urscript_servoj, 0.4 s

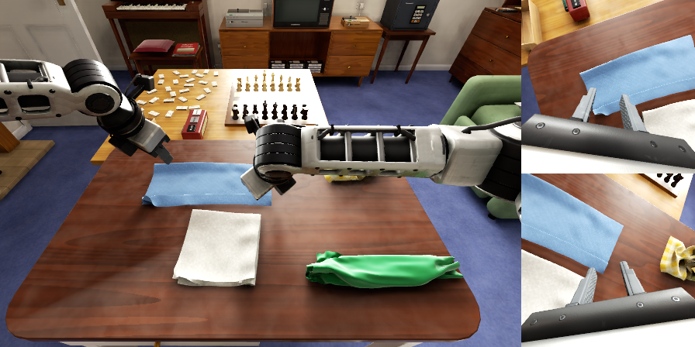R joints 76 21 -91 107 44 -85 48, 474 -20 890, 52 2 -85, 55 -77 32, 42. L joints 104 50 -115 103 78 -58 27, 525 230 924, 38 -5 -92, -48 -87 -15, 42. Torso joints 401. Base. Head 0 46. Camera 121 0 1275, 70 0 -72, 0 -100 0
servoj([1.3238, 0.3641, -1.5915, 1.8610, 0.7707, -1.4841, 0.8441]) # right
rq_move(158) # right
servoj([1.8070, 0.8758, -2.0071, 1.7901, 1.3563, -1.0138, 0.4638]) # left
rq_move(157) # left
set_torso([0.401])
set_base([0.000, 0.000, 0.0000])
set_head([0.0002, 0.7990])

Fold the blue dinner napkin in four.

servoj([1.2646, 0.3635, -1.5294, 1.8399, 0.7521, -1.5014, 1.0324]) # right
servoj([1.8213, 0.7464, -2.0199, 1.6768, 1.4409, -1.0499, -0.1834]) # left
set_base([0.000, 0.000, 0.0001])
